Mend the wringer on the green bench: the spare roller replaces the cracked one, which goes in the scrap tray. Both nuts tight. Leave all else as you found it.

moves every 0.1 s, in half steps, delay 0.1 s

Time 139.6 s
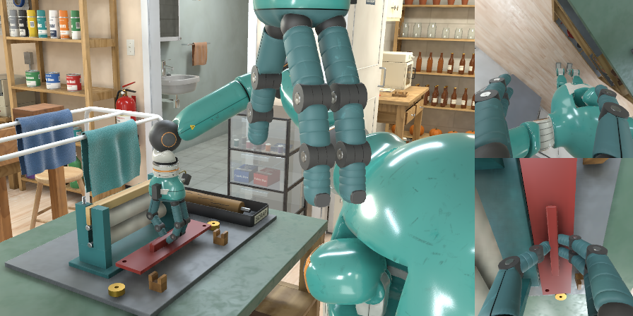C515 R462618517500600500588500452007t500487645i512512646m488512646e529531534 L511521338500600501473499596126t500575645i512426647m488426647e557500291

R500394500
R498394501e517494502
R488398507e501502502
R472406516e481508499
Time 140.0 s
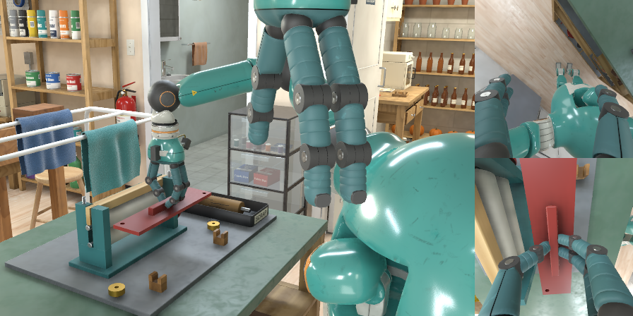C515 R462596517500600500588500452007t500487645i512512646m488512646e534528534 L511521338500600501473499596126t500575645i512426647m488426647e557500291

R454434524500500500500
R442460531
R453482527
R472494516
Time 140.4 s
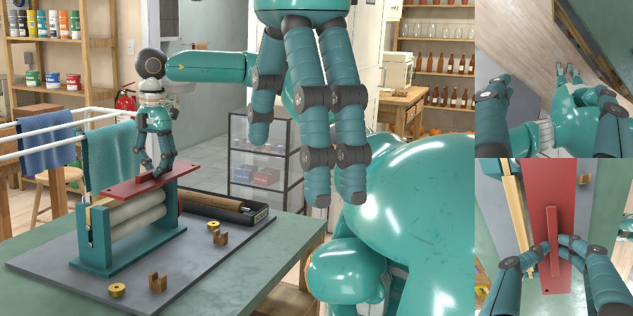C515 R453582522500600500588500452007t500487645i512512646m488512646e527530533 L510522338500600501473499596126t500575645i512426647m488426647e557500291

R488496507
R495496503
hold
hold
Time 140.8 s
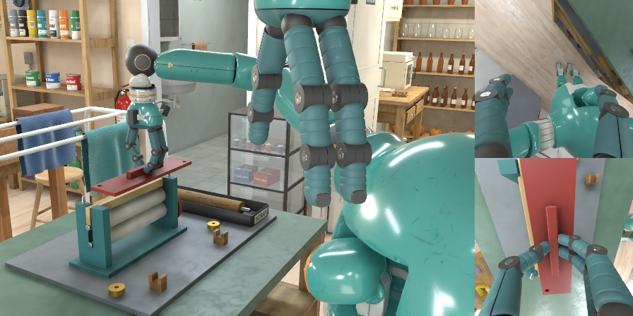C515 R449581524500600500588500452007t500487645i512512646m488512646e523531532 L511521338500600501473499596126t500575645i512426647m488426647e557500291

R500498500
R500498500
hold
hold
R490496506499500498500
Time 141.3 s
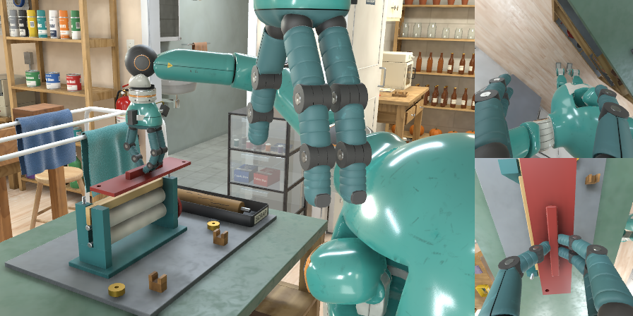C515 R449581524500600500588500452007t500487645i512512646m488512646e523532532 L511522338500600501473499596126t500575645i512426647m488426647e557500291

R477496513498500497500
R461496520498500497500
R452498525498500497500
R462514519
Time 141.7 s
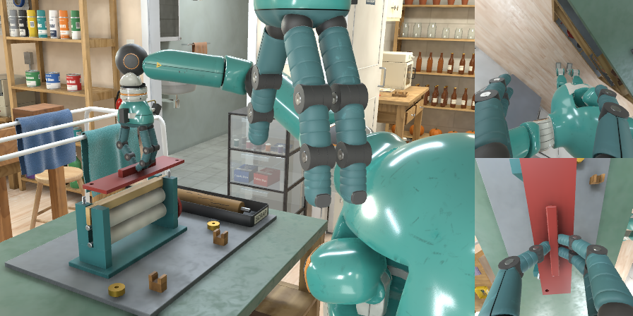C515 R443581527502600499588497452007t500487645i512512646m488512646e517534530 L511522338500600501473499596126t500575645i512426647m488426647e557500291

R479528512
R492528507
R499522503
R499520498
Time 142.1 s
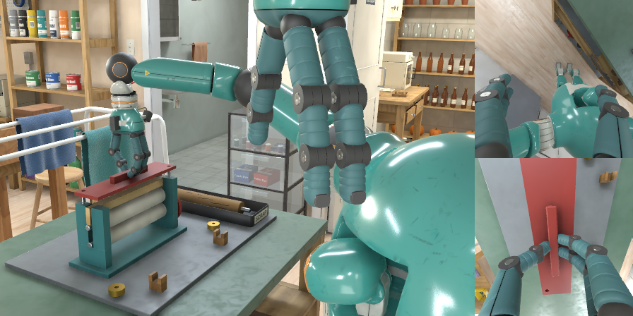C515 R439586530503600498588497452007t500487645i512512646m488512646e511537528 L511522338500600501473499596126t500575645i512426647m488426647e557500291

R502518499
R500518500
R500514500
R502508499
